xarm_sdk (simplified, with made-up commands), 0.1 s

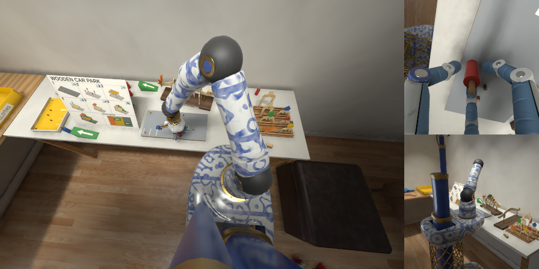R 317 314 53, -1 0 -100, 98 -18 -1, 37, tips 0 -27 147, 23 14 146, -23 13 146. Base. Camera -1 156 784, 40 3 -92, 7 -100 0
arm.set_servo_cartesian([317.0, 313.6, 52.9, -179.4, -0.1, 79.6])
arm.set_gripper_position(224)
arm.move_thumb(0.0, -27.0, 146.8)
arm.move_index(22.8, 13.7, 146.1)
arm.move_middle(-23.1, 13.3, 146.2)
base.move(0.0, 0.0, 0.0)

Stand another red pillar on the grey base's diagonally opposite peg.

arm.set_servo_cartesian([318.3, 311.6, 79.8, -179.5, -0.2, 79.6])
arm.set_gripper_position(274)
arm.move_thumb(0.0, -30.9, 146.8)
arm.move_index(26.7, 15.7, 147.1)
arm.move_middle(-26.5, 15.2, 147.2)
base.move(0.0, 0.2, 0.0)
